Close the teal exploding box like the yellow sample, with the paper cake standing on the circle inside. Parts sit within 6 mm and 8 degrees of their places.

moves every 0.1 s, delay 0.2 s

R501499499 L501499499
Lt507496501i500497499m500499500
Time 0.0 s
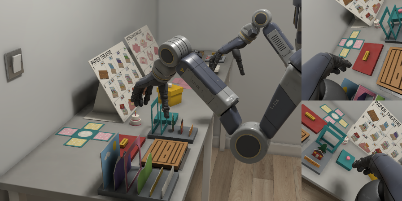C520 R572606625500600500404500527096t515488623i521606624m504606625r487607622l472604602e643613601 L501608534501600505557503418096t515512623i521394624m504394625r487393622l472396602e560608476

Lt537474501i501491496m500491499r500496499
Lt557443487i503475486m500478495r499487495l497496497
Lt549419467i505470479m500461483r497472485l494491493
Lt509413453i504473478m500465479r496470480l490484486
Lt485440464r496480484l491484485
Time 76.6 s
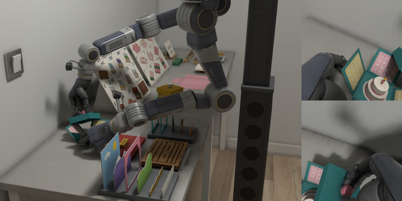C520 R431644621532587464422546543012t515528624i524557626m506553626r490543556l478542551e496570677 L445659589474568568591493542070t515496625i524410625m506411625r491460565l478461559e559615580

R508491485498500500500 L498496508502500502500
R507492487498500499500 L498497508
R507494488e498495495 L498497509502500501500
R506495490499500500500 L498498508
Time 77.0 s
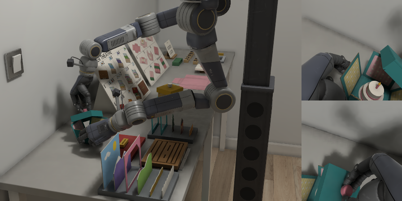C520 R434640614533586461423548542012t515528624i524557626m506553626r490543556l478542551e496569676 L443658593473566570591493542070t514496625i524410625m506411625r491460565l478461559e558615579

R506497491498500500500 L499498507t501500500
R505498493 L499498506
R504500494500499500500
R503503496502499501500
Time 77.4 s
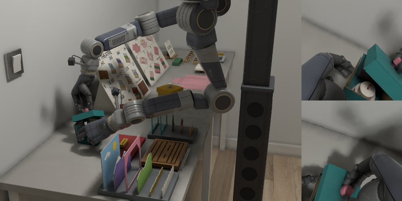C520 R436639610533585460423549541012t515528624i524557626m506553625r490543556l478542551e495568675 L442657596473565571591493541070t515496625i524410625m506411625r491460565l478461559e558615579

R503503496505500502500 L501499501
R504502494509501504500 Li500501500
R505502492512500505500
R505503492513500506500t502519494m500495498
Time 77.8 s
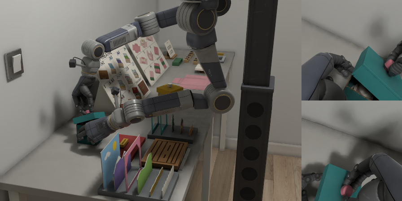C520 R437640608531588465422545543012t515528624i524557626m506553625r490543556l478542551e495567671 L442657596472565571591493542070t515496625i524410625m506411625r491460565l478461559e558615578

R505503493513500506500
R504502493512500506500
R504503494512500505500 Li500502500
R504503494511500505500 Lt501499499
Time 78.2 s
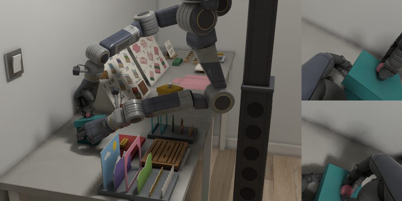C520 R438642606522596485418527551012t515528624i524557626m506553625r490543556l478542551e495565661 L442657596472565571591493542070t515496624i523410625m506411625r491460565l478461559e558615578

R504502496507500504500
Lt501499500i501502501
R501500501500500500500
hold
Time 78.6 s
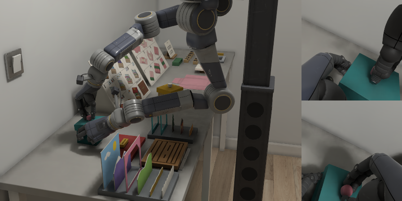C520 R439643604517599496417516554012t515528624i524557626m506553625r490543556l478542551e496565655 L442657596472565571591493542070t515496624i523410625m506411625r491460565l478461559e558615578

hold
hold
R503500501497502503500 L502499499
R503500502496504506500 L502499498
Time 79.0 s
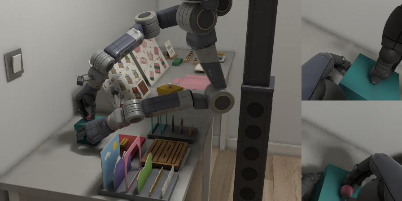C520 R439643604517598496417516554012t515528624i524557626m506553625r490543556l478542551e496565654 L442657596472565571591493542070t515496624i524410626m506411625r491460565l478461559e558615578

R503501502498503505500 L503499498
R502501501501501503500e499499496 L503500497i500503499
R501502500503500502500e500497492 L504500494
R501502499504500502500 L505499491t499500500i500500499
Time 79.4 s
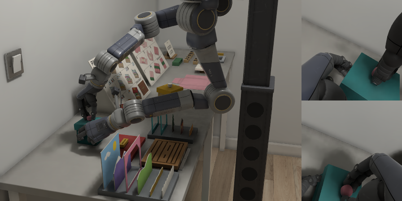C520 R439644605510599493418512557012t515528624i524557626m506553625r490543556l478542551e495565657 L443657595472565571591493541069t516496624i524412626m506411625r491460565l478461559e558615579

R502502499504501502500 L507497487i500498500
R502502499504500501500 L508495484
R502502500502500501500 L509492482
L509490482
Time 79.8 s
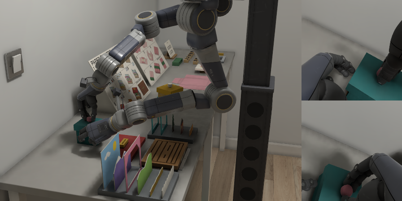C520 R439644604508600498419507558012t515528624i524557626m506553625r490543556l478542551e496565653 L445657590472565571591493542069t515495624i524412625m506411625r491460565l478461559e559615580

L506493489
hold
L501499500
hold
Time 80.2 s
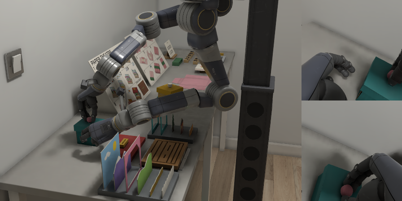C520 R439645604507600500418506557012t515528624i524557626m506553625r490543556l478542551e496565652 L447654584472565571591493542069t515495624i524411625m506411625r491460565l478461559e560614581

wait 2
R501501502 L501491500
R500500503 L501482500
R499500506t502519495i497487495m500496499 L502479500
R498500508 L503479500
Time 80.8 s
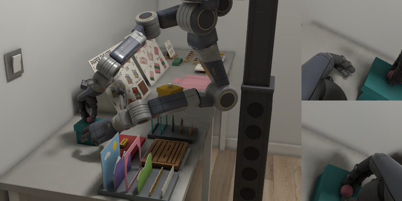C520 R439645604507600500418506557012t515528624i524557626m506553625r490543556l478542551e496565653 L447651584472565571591493542069t515495624i524411625m506411625r491460565l478461559e560614581

R497500509 L506480499e501498506
R497500510 L507480498
R497501510 L508481497
R497501509500500500500 L510481497
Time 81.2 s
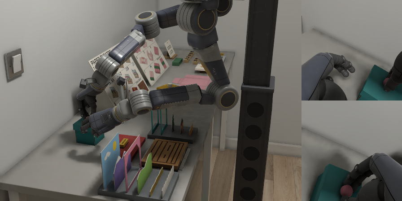C520 R438644607507600500418506557013t515527624i523557626m506553626r490543556l478542551e495565655 L449642583472565571591493542069t515495624i524411625m506411625r491460565l478461559e561614583

R498501508 L510481497
R498501507 L510482497
L510482496
L509483497
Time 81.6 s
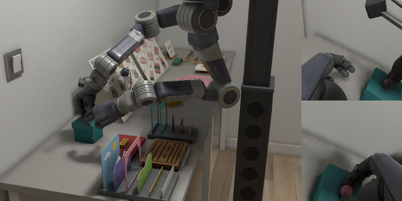C520 R436645610507600500418506557013t515527625i523557626m506553625r490543556l478542551e495565657 L453634582472565571591493542069t515495624i524411625m506411625r491460565l478461559e563613584

L505489499
L502496500
L501499500
hold
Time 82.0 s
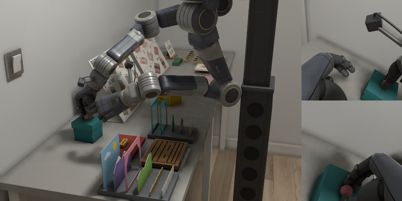C520 R436645611507600500418506557013t515527625i523557626m506553625r490543556l478542551e495565658 L455629581472565571591493542069t515495624i524411625m506411625r491460565l478461559e564612585

Rt501515496i499491497m500498499
Rt500505499i500497499m500499500
Rt500499500i500501500m500501500
Rt500498500i499502500m500502500
Rt500497500i499503500m500504500
Rt500497500i499504500m500505500
R502500500t500490499i500516499m500518500r500499502l501498502
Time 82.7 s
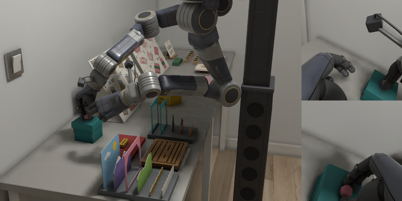C520 R436645611507600500418506558017t516524625i523559626m506554625r490543556l478542551e495565658 L455629581472565571591493542069t515495624i524411625m506411625r491460565l478461559e564612585

Rt500493499i501518499r500498507l500499503
Rt500499500i501517499r500498506l501498506
Rt500504500i501511500m500505500r500499503l500499504
Rt500505500m500501500r500500504l501499505
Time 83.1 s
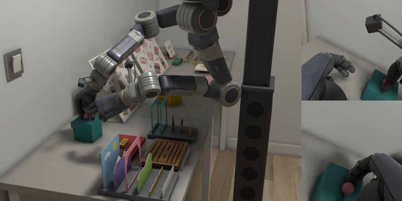C520 R436645611507600500418506557040t515517624i523573624m506570625r490541561l478540553e495565658 L456629581472565571591493542069t515495624i524411625m506411625r491460565l478461559e564612585

R501499501t500510499i500496501m500497500r500500502l500500502
R501498501t501516497i500491500m500493498r500501499l501501499
R501497501t501516497i499490500m500493498r500500497l501500497
R501496500t500509498i499493499m500496499r500500497l501500498
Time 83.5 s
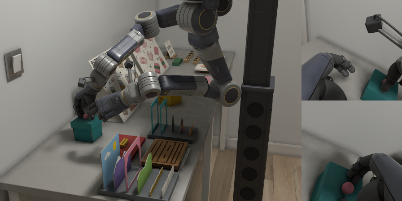C520 R436645611507600500418506558033t515525624i524576625m506570625r490541565l479539558e495565658 L455629581472565571591493542069t515495624i524411625m506411625r491460565l478461559e564612585

R501494500t499488502i500502501m500506502r500500502l500500502
R502491500t499484503i501503501
R502483502500499501500t499486502i501503501r500500502l500500502
R504476503499498502500t500495501r500500502l500500502
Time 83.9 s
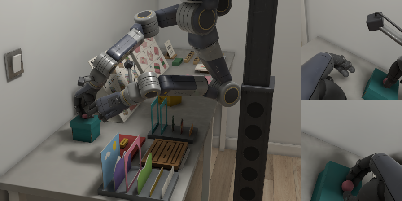C520 R436643611507600500418506557026t515529623i523571625m506569625r490541563l479540557e495564659 L455629581472565571591493541069t515495624i524411625m506411625r491460565l478461559e564612585

R509473506497496504500m500501500e494485526
R515474508496493506500t500501500e496483537
R517476510495491508500e499486541
R518477510494491508500r500499500l500499500e501487538
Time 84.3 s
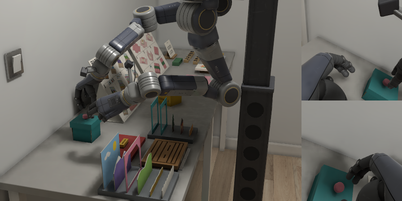C520 R438633612503600497416504553037t515520625i524572626m506572625r490541566l479540560e493558670 L455629581472565571591493541069t515495624i524411625m506411625r491460565l478461559e564612585

R518478510494491508500
R518478510495491508500
R518478509495491508500
R517480508495491508500
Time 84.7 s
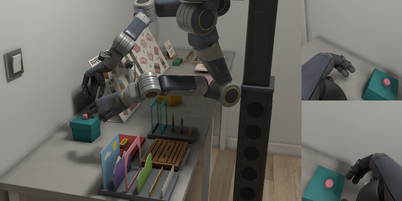C520 R446622617490599487408495540036t515521624i524572626m506572625r490540566l478539560e494553686 L455629581472565571591493541069t515495624i524411625m506411625r491460565l478461559e563613585

R511487506497494505500
hold
hold
hold
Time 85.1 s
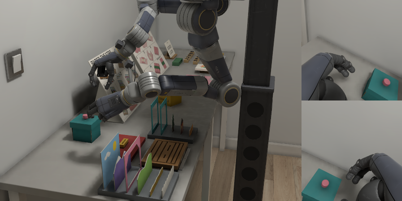C520 R450616619483597481406490532036t515521624i524572626m506572625r490540566l478539560e496551695 L456629581472565571591493541069t515495624i524411625m506411625r491460565l478461559e563613585

hold
hold
hold
hold
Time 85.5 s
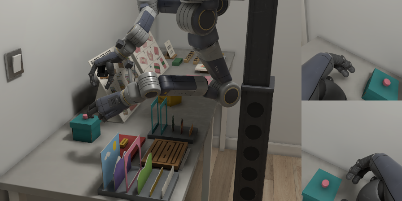C520 R450616619484597481406490532036t515521624i524572626m506572625r490540566l478539560e496551695 L455629581472565571591493542069t515495624i524411625m506411625r491460565l478461559e563612585

hold
hold
hold
hold
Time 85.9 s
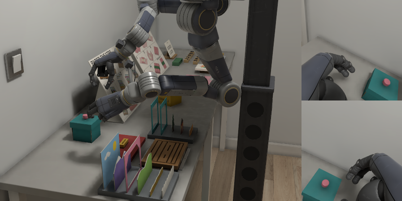C520 R450616619484597481406490532036t515521624i524572626m506572625r490540566l478539560e496551695 L455629581472565571591493542069t515495624i524411625m506411625r491460565l478461559e563612585

hold
hold
hold
hold
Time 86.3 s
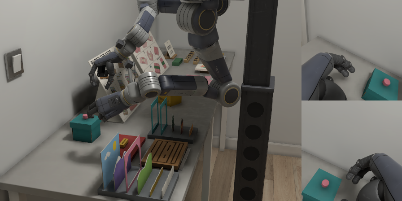C520 R450616619484597482406490532036t515521624i524572626m506572625r490540566l478539560e496551695 L455629581472565571591493542069t515495624i524411625m506411625r491460565l478461559e563612585

done
